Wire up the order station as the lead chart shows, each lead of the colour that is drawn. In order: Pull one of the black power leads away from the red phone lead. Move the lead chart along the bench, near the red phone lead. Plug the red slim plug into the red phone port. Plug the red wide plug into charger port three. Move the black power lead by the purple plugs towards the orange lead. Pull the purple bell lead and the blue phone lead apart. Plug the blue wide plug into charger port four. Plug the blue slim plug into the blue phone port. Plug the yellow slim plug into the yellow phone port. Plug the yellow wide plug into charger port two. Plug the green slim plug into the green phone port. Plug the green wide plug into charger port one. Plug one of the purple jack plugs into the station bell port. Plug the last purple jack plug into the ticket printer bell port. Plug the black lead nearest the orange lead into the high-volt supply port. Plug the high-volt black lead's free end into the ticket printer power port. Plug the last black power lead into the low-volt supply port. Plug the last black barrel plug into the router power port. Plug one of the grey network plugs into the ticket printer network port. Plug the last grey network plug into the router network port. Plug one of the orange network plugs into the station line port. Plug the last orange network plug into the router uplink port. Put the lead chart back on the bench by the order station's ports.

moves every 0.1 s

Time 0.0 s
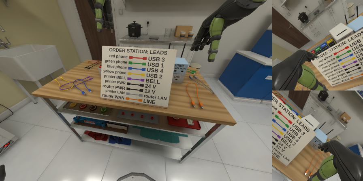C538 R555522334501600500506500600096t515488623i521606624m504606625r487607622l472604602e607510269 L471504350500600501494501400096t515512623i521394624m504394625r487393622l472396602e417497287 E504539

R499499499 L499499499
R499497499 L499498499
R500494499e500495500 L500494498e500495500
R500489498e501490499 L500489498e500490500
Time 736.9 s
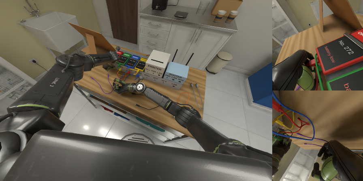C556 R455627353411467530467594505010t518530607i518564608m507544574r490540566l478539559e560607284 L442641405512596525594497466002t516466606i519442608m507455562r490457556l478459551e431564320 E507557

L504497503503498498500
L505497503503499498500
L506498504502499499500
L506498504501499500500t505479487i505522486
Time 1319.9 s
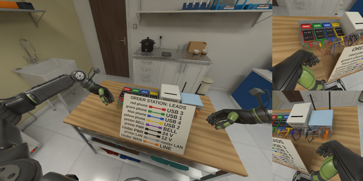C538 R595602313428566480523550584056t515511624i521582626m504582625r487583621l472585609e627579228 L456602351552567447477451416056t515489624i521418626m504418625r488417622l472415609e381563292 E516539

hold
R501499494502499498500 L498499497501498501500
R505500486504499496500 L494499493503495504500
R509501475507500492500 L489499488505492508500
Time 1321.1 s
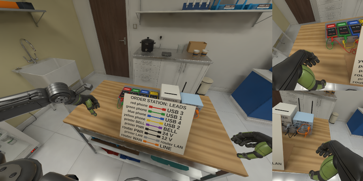C538 R606605286464593510553512584056t515511624i521582626m504582625r487583621l472585609e622525192 L438604335533594491520483404056t515489624i521418626m504418625r488417622l472415609e369548264 E516539

R504501479502510488500e490492485 L476502475513502507500
R504501486502509490500e494501489 L482502482510503505500
R504500493501506493500e498504492 L489501489506503503500
R502500498e500503497 L495501496
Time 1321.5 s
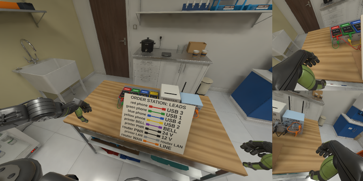C538 R608605280479596517564500577056t515511624i521582626m504582625r487583621l472585609e619524187 L430605328525597505518500402056t515489624i521418626m504418625r488417622l472415609e368542248 E516539

Re500500500
R500500501500500500500 L500500501
hold
hold
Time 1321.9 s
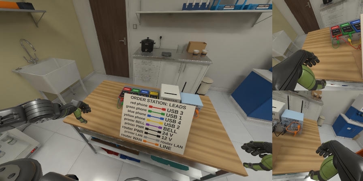C538 R608605279480597517564500577056t515511624i521582626m504582625r487583621l472585609e619524186 L429605327525597505518500402056t515489624i521418626m504418625r488417622l472415609e368542246 E516539

hold
hold
R501500501 L500500502
R501500502
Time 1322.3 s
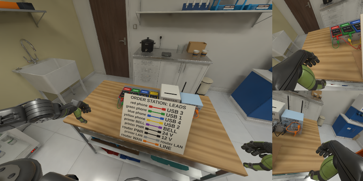C538 R608605280480597517564500577056t515511624i521582626m504582625r487583621l472585609e619524187 L429605327525597505518500402056t515489624i521418626m504418625r488417622l472415609e368542247 E516539

hold
hold
hold
hold
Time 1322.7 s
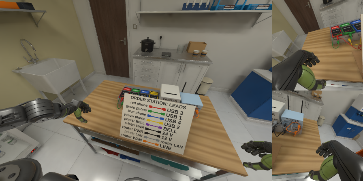C538 R608605280480597517564500577056t515511624i521582626m504582625r487583621l472585609e619524187 L429605327525597505518500402056t515489624i521418626m504418625r488417622l472415609e368542247 E516539

hold
hold
hold
hold
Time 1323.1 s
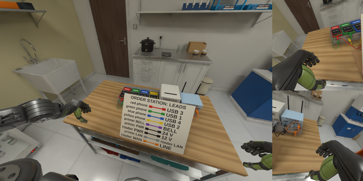C538 R608605280480597517564500577056t515511624i521582626m504582625r487583621l472585609e619524187 L429605327525597505518500402056t515489624i521418626m504418625r488417622l472415609e368542247 E516539

done
